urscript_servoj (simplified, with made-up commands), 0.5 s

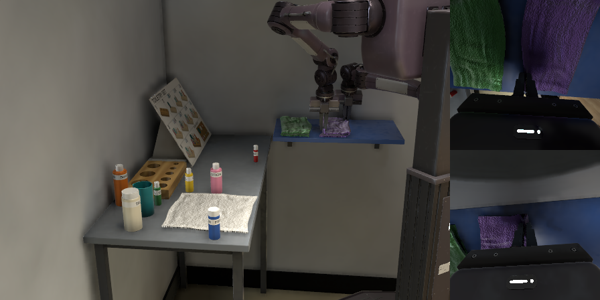R joints 12 5 -16 87 11 -89 40, 544 -186 102, 18 -10 -98, -58 -81 -2, 4. L joints 89 8 -123 86 -53 -4 134, 459 0 109, 8 -6 -99, -58 -81 0, 4. Torso joints 867. Base. Camera -1112 1231 688, 85 -43 -32, -46 -89 -2
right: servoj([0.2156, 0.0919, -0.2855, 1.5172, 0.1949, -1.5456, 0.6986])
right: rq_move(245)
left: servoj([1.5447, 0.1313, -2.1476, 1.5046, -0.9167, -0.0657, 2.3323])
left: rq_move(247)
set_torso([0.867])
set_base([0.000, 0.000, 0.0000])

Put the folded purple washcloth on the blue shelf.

right: servoj([0.2162, 0.0923, -0.2865, 1.5154, 0.1950, -1.5448, 0.6990])
right: rq_move(255)
left: servoj([1.5499, 0.1480, -2.1472, 1.5290, -0.9185, -0.0739, 2.3354])
left: rq_move(241)
set_base([0.000, 0.000, -0.0003])
